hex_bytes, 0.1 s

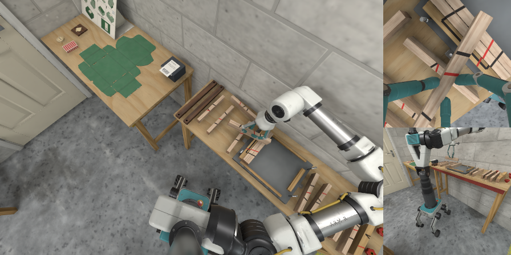R 278 814 295, -10 99 6, -45 1 -89, 25, tips 0 -18 201, 19 7 200, -18 8 200. Base. Head 20 69. Camera 1782, 0 93 36, 100 1 0

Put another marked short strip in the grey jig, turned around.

8837FB7F37F27CF9D4F0C800800800800800800800800800800800800800800
